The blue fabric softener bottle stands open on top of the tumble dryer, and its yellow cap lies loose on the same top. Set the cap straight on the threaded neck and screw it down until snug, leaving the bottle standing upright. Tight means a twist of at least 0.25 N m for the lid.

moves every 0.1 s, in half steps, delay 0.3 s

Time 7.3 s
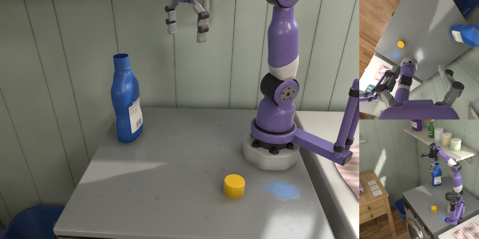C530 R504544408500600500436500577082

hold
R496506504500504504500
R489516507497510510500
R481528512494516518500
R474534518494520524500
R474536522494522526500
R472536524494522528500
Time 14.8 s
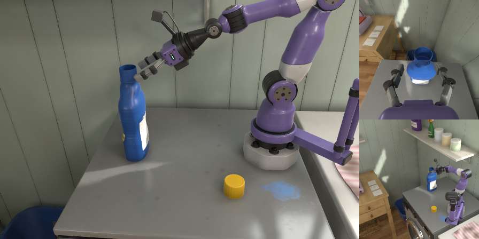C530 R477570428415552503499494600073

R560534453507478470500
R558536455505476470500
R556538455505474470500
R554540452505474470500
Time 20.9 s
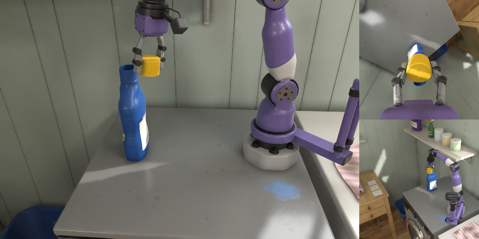C530 R482562416485599499429488431049

R498498502
hold
hold
R491502515
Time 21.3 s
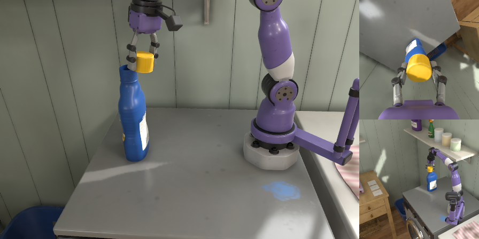C530 R479561419484599499432488427049

R479506530
R475508536502500500500
R472506540502500500500
R475504538
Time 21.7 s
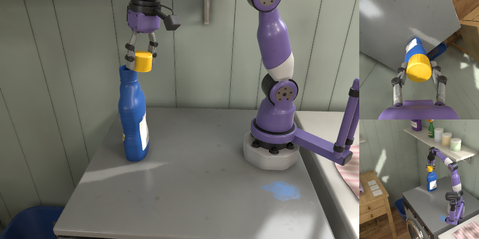C530 R477562421484599499432489427049

R477502532502500500500
R484504527
R488508517
R487508509
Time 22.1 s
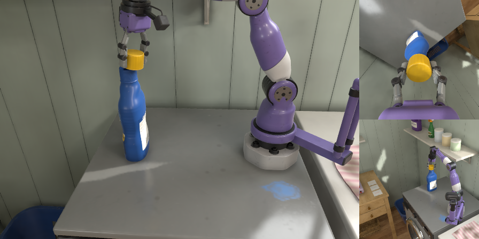C530 R471563429484599500432490427049

R484506505
R486504501
R490500501
R494500499
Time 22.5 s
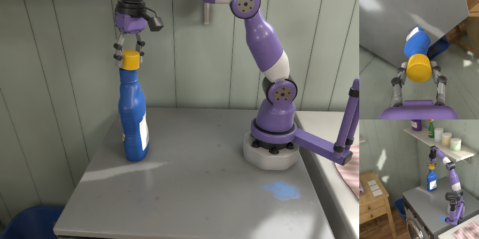C530 R468564432484599501432490427049

hold
hold
hold
hold
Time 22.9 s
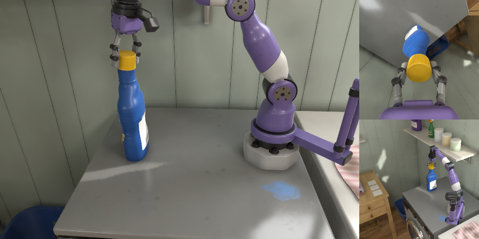C530 R466564432484599501432490427049

R500502500500500496500
R498504500499500492500
R498508500499500486500
R500510500499500484500
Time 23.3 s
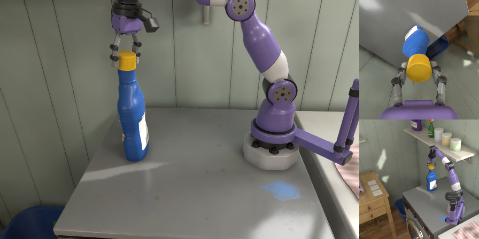C530 R466565432485599501432490427049

R500512502499500484500
R500512500499500488500
R500512500499500494500
R500512500
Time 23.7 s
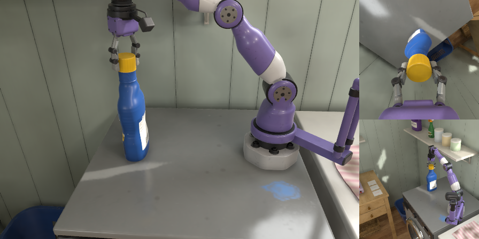C530 R466566432494600501431496427049

R500512500
R500510500
R500510500
R500512500
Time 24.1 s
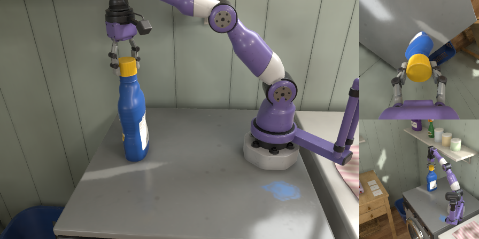C530 R466569432500600500431500427049

R500512500
R500508500
hold
hold
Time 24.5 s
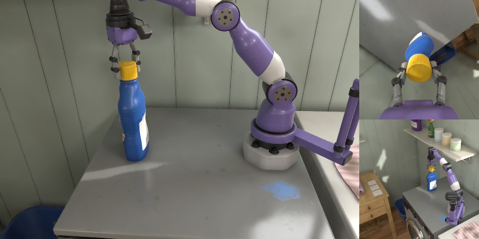C530 R466571432500600500431500427049

R500504500500514500500
R500508500500528500500
R498510500500534500500
R498512500500540498500
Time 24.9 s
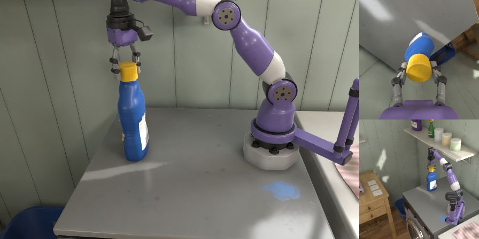C530 R467572432500600500430500428049

R498512500500558498500
R498512500500576500500
R498512500500592500500
R498512500500604500500
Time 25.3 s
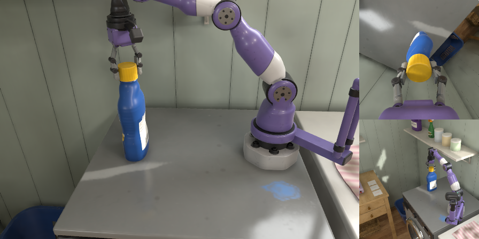C530 R467572432500600500413500451049

R498510500498612500500
R498510500498612500500
R498510500500612500500
R498510500500612500500
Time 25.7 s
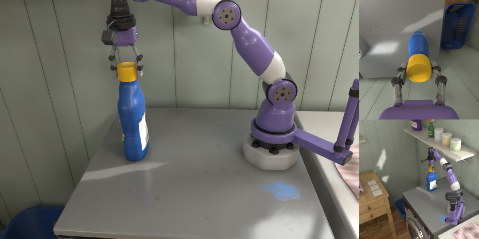C530 R467572432500600500402500520049

R498510500498612500500
R500510500498610500500
R500510500498610500500
R500510500498612500500
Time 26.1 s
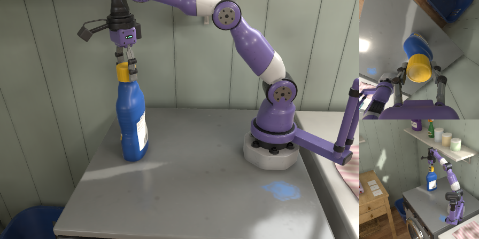C530 R467572432500600500449499586049

R498508500498612500500
R498508500498612500500
R500508500498612500500
R500508500498612500500
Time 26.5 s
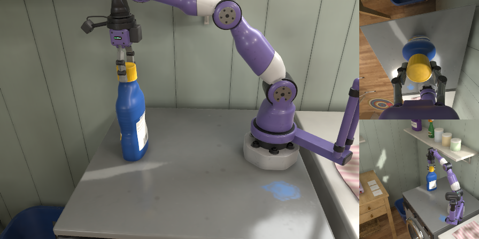C530 R467572432499600500530500595049

R500508500498610500500
R500508500500610500500
R500508500500602500500
R500508502498588498510
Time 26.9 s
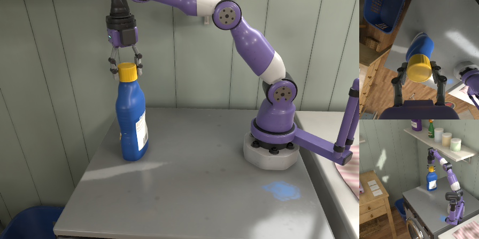C530 R467573432500600500591500542049

R500508502498552498500
R500508500500520500500
hold
hold
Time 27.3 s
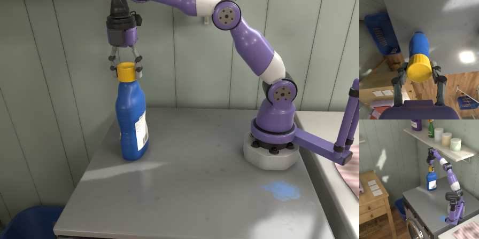C530 R466573432500600500597500475049

hold
R500494500
R500472500
R500450500
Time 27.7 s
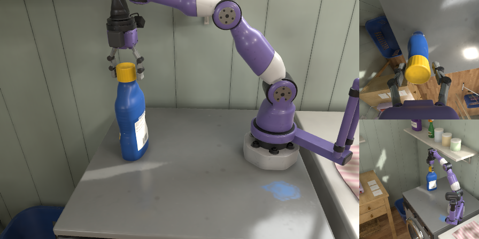C530 R466574432500600500596500471059

R500446500
R500466500
hold
hold
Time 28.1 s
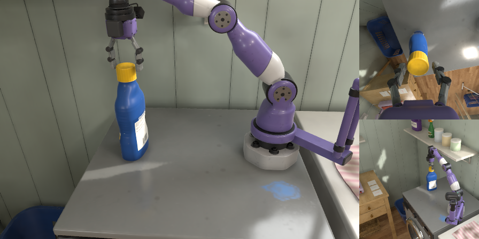C530 R466568432500600500596500471059

R500500500500500498482
hold
hold
hold
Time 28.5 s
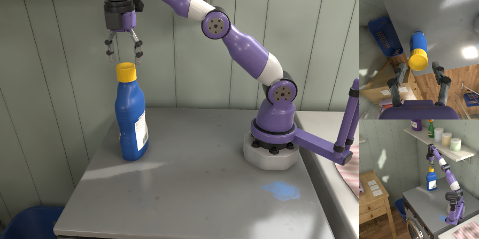C530 R466563432500600500596500471059

hold
hold
R500502500
R500508500
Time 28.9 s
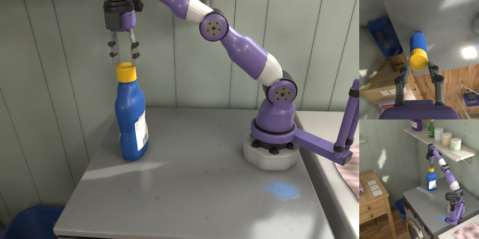C530 R466563432500600500596500471041

R500516500500502500500
R500514500500512500500
R500516500500522500497
R500516500500516498500
